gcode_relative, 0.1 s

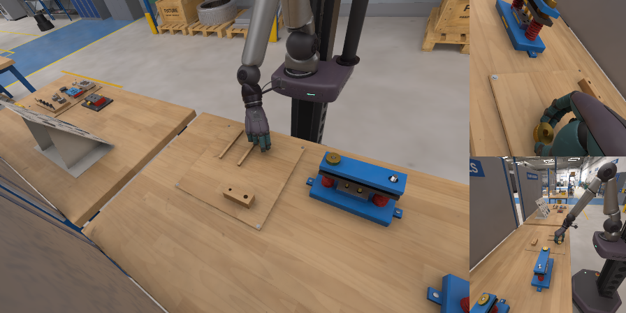R 442 33 15, 0 0 -100, 77 63 0, 28, tips 15 24 124, 24 67 125, 6 67 125, -9 40 64, -21 39 57. Base. Camera 905 339 575, -48 -48 -73, -56 81 -17

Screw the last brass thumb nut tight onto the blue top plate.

G91 G1 X0.2 Y4.3 Z12.2 A0.0 B0.1 C0.5 S12.9
M100 (thumb) -0.9 0.4 0.9
M100 (index) -0.5 -1.0 0.0
M100 (middle) 0.0 -1.1 -0.8
M100 (ring) 0.0 0.0 -1.2
M100 (little) 0.1 1.1 -1.3
